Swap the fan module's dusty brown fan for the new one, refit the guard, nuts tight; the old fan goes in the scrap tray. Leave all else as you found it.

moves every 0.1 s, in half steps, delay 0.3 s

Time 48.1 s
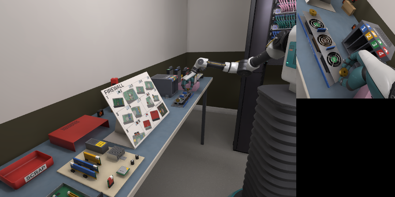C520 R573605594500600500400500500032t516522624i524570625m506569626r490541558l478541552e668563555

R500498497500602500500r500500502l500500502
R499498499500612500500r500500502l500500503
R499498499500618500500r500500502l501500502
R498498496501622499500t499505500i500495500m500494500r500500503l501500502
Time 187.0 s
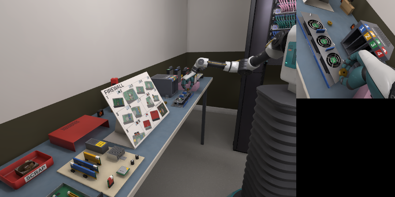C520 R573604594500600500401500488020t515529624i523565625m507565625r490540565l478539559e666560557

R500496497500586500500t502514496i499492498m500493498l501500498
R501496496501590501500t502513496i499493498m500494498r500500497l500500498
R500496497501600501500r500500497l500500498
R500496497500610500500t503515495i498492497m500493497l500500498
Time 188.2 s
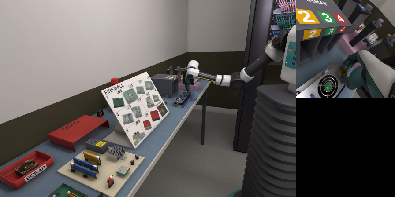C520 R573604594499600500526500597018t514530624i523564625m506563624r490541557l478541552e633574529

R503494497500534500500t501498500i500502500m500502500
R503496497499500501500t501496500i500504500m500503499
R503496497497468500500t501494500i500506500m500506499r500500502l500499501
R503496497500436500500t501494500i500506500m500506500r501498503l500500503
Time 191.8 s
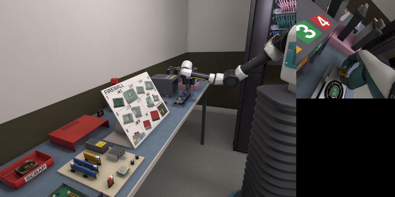C520 R573604594499600500561500580018t514530624i524563625m506563625r490542556l478542551e622566528

Rt501494500i500507499m500507499r500499502l500500502
Rt501494501i500506500m500507500r500498503l501498503
Rt501497500m500504500r499500506l501499505
Rr499500505
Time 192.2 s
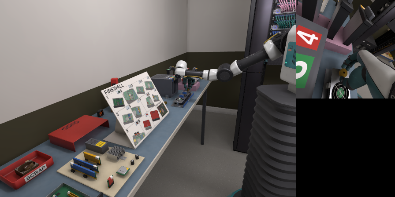C520 R573604594500600501576499565025t514527624i524566626m506566625r491541557l478541552e618561528

Rr500500503l500500503
Rr500500502
Rr500500502l500500502
R504498498
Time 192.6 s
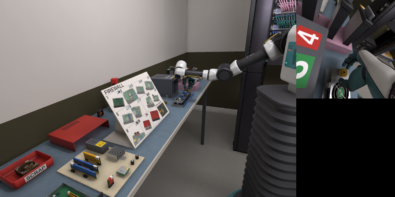C520 R573604594500600501576500565034t515523624i523572626m506571625r490540563l479540557e618561528

hold
hold
R501494499
hold
R501496496500488500500
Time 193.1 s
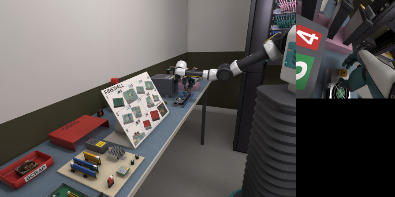C520 R573605594500600500576500565034t515523624i523572626m506571625r490540565l478539559e618561528

R501496496500470500500
R503496497500442500500
R504496498499420501500
R505498497500400500500
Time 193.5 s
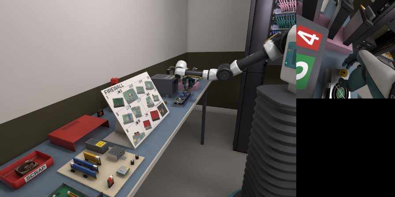C520 R573604594500600500572500569034t515523624i523572626m506571625r490540565l478540559e620564528

R503496497500388500500
R503496497500384500500
R503494497501386501500
R503496497501386501500
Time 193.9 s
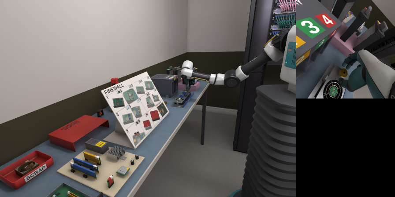C520 R573605594500600500521500598034t515523624i523572626m506571625r490540566l478540559e639577531

R501496499499382501500t500502501i500496500m500497500
R501494499497390500500t500504501i500494500m500495500
R501494499499398501500m500495500
R499496499499406501500t500505500i500494500m500495500
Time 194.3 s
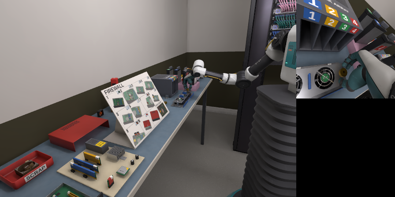C520 R573605594501600501443499582033t515523624i523572626m506571625r490540566l478540559e663574545

R500496500499412501500t500502499i500498499m500499499
R500494500499422501500t501508498i500496499m500497499r500501499l501500499
R501494501499438501500t501515495i499493497m500494497r500500497l501500497
R500494500499460501500t502521493i498489497m500491497
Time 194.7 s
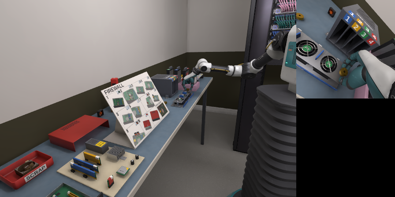C520 R573605594501600501403500525023t515527625i524565626m506566625r490540566l478540559e669563556

R501494499499494501500m500492497r500500497
R501494499500524500500i498489497m500492497r500500497l500500498
R501494499500554500500l500500498
R501494499500574500500r500500497l500501498
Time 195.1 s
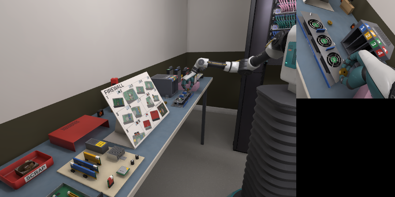C520 R573605594500600500401500488018t516531624i523565625m506564624r490540563l479540557e666560557

R500494497500584500500r500501497l500501498
R500494497500590500500
R500494497500596500500t501519494r500501498l500501498
R500494497500608500500
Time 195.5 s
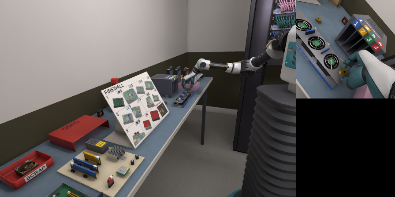C520 R573605594500600500404500527018t516531624i523565625m506564624r490540560l479540554e670565554

R500494500501616499500
R500494500501616499500r499501499l500501499
R501494499501616499500
R501494499501620499500
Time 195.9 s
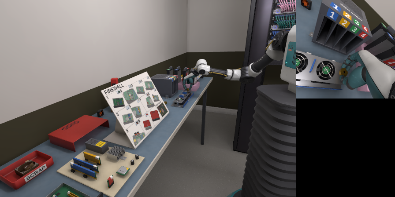C520 R573605594499600499445501583018t515531624i523564625m506564624r490541557l478541552e657577541

R501494499501618499500t503520493i499490497r500502499
R501494499501608499500
R501494499501590499500t502514496i499493498m500495498r500501500
R501494499501566499500t501503500i499499500m500499500r500499500
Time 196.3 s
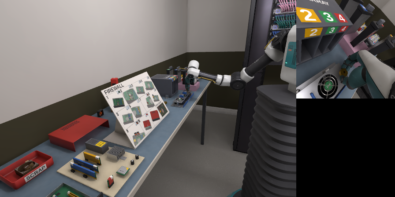C520 R573605594499600499524501597018t514530624i523564625m506564624r490542557l478542551e633574529

R503494497500538500500t500498500i499502500m500501500
R504494498500504500500t501496500i500504500m500503500r500499500
R504496498500470500500t501494500i500506500m500505500r500499501l500499501
R504496498500438500500t501494500m500506500r500499504l501498503
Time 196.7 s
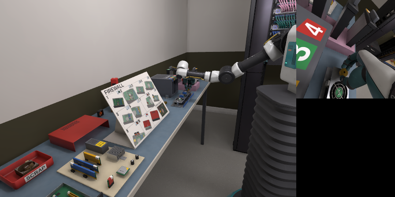C520 R573605594500600500573500569020t513529624i523564625m507565625r490542556l478542551e619562528

R503496497500414500500t501496500m500504500l501497504
R503496497500398500500r500499507l500499504
R503498497500386500500l500500503
R503496497500384500500r500500504l500500503
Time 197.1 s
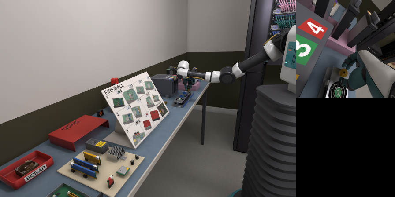C520 R573604594500600500552500585032t514523624i523570625m507571625r490541559l478541553e629572529

R503496497500386500500r500500502
R501496499499384501500r500500502
R501496499499384501500t500504501i501495500m500496501l501499502
R501496499499390501500
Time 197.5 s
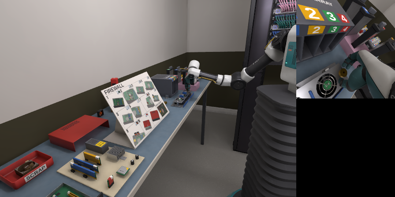C520 R573604594501600500476500597034t515522624i523571626m507571625r490540565l478540558e652578538

R500494497499400501500t500505500i500495500m500495500
R501494499497408503500t500506500i500495500m500494500
R500496500499414501500t500506498i499497499m500497499r500500499
R501496501499424501500t501513496i499494498m499494497r500500497l500501498
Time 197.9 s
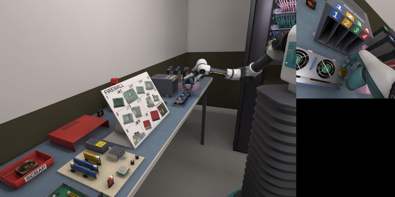C520 R573605594501600501414501552027t515525625i524567626m507568626r490540566l479539560e669567552

R500496500499442501500t502520493i498490497m499491496l501500497
R500494500499468501500t502521493i499489497r500500497l501500497
R501494499500500500500t501520493m500491497r500500497l501500497
R501494499500530500500t500521493m500492497r500500497
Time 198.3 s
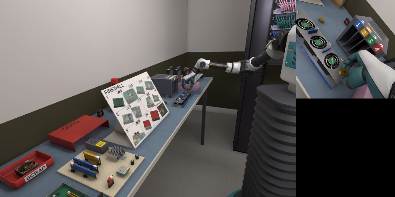C520 R573605594500600500400500497020t516530624i523564625m506564625r490540565l479539559e666560557

R501494499500558500500r500500497l500500498
R500494497500576500500r500500497l500500498
R500496497501586501500t501517495i498492497m500493497l500500498
R500496497501592501500t501513496i498494498m500495498r500501497l500501498
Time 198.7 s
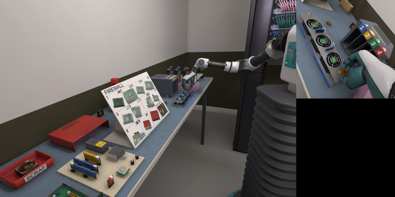C520 R573605594500600500400500502018t515530624i524563625m506564625r490540561l479539555e669561557

R500496500500600500500m500494498l500501498
R500496500500612500500
R500494500501616499500t501515496i499493498m500493497r499501499l500501499
R500494500501616499500t502518495i499492498m500492497
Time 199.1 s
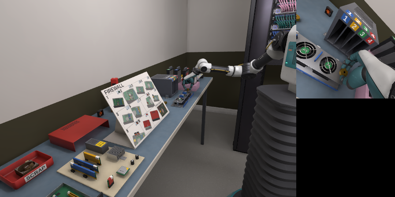C520 R573605594500600500419500559019t515530624i524564625m506565625r491540558l479540553e666572549

R500496500501614499500t502520493i499490497m499491496r499501499l500501499
R503496500501618499500t503521493r500502499
R503494500501612499500i498492497
R503494500501602499500t502517495i498494498m500493498
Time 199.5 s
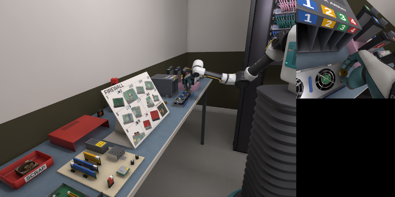C520 R573605594499600499487501599018t514530624i524563625m507564625r490541557l478541551e644578533

R503494500501584499500t501509498i499497499m500496499
R504494498501564499500t500502500i501499500m500499500r500499500
R504494498500534500500t501498500i501501500m500501500
R503494497500500500500t501497500i500504500m500504500
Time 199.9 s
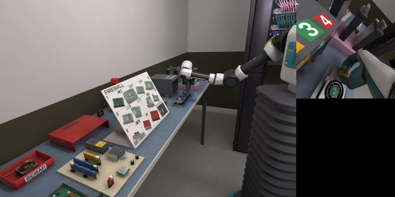C520 R572605594499600500558501581018t514530624i523563625m506564625r490543556l478541551e623566528

R503496497500468500500t501494500i500507500m500506500r500499502l500499501
R503498497500436500500i500507500m500506500l500499503
R504498498500414500500m500503500r500499506l501498506
R504496498501396501500r500499504
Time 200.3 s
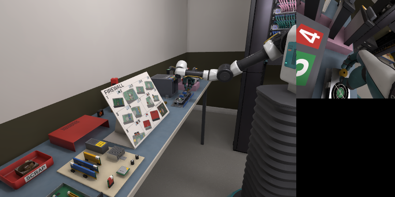C520 R573604594500600500571500571024t514527624i524565625m506567625r490542556l478541551e621565528

R503496497501386501500
R503496497500382500500t501500500r500500502l500500502
R503496497500386500500r500500502l500500502
R500496497499384501500r500500502
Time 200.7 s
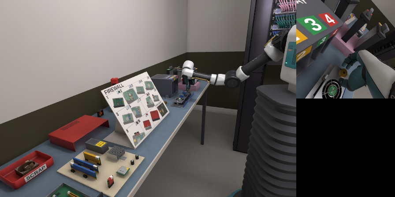C520 R573604594500600500515500599034t514523624i524571625m506571625r490540561l479539556e641577532

R500496497499384501500t500505500i499496500m500495500r500500503l500500502
R501494499499392501500
R501494499499402501500t500505500i500496500m500495500
R501496499499410501500t500504500i500496500m500495500
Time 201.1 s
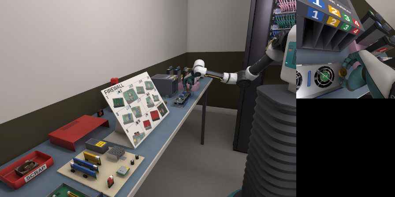C520 R573605594501600500438500578033t515523624i524571625m506571625r490540564l478539558e664573547

R500496500499414501500t500504500i500496500
R500496500499424501500t500501500i499500500m500499500
R501496499499442501500t500507498i499497499m500497498r500500499l501500499
R501496499499464501500t501515495i499494498m500494497r500500497l501500497
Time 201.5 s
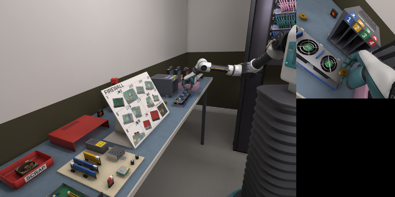C520 R573605594501600501402500521022t515529624i524567625m506565626r490540566l478539560e669562556

Rt501518494i499492498m500492497
R500494497500496500500t500513496i500494499m500494498r500500497
Rt500515495i499492498m500492497r500500497l501500498
Rt500513496i499493498m500493497l501501498
